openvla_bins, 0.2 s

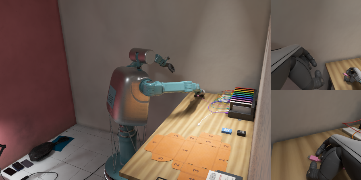R 605 63 2122, -12 55 83, 97 -13 22, 11, tips 18 28 106, 17 65 108, 7 43 74. L 364 -167 2054, 62 78 7, -33 34 -88, 6, tips 18 -32 107, 18 -62 108, 6 -43 74. Base. Camera 804, -5 -94 -34

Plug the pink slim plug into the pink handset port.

128 129 128 128 128 128 30 128 129 128 128 127 128 128 128 128 128 128 128 128 128 128 15 128 128 128 128 128 128 128 128 128 128 128 128
